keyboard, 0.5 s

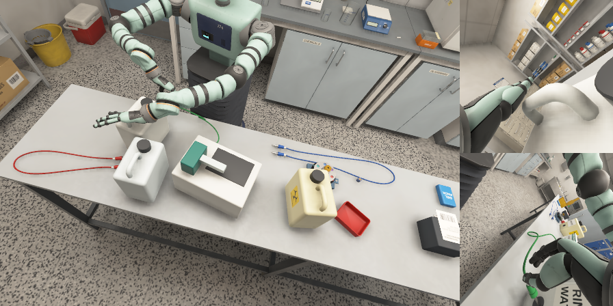R -193 768 728, -8 97 -24, 95 0 -31, 20, tips 15 25 104, 20 56 106, 8 58 105. L -305 691 499, -44 89 -12, 85 46 26, 25, tips 48 -87 63, 23 -121 81, 4 -129 86. Base. Camera 853, 9 85 52, 99 -11 0

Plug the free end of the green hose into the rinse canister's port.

R> d1 r1 w3 z22 thumb 0 -5 0 index 0 4 -1 middle -1 3 0 L> x1 thumb 1 0 1
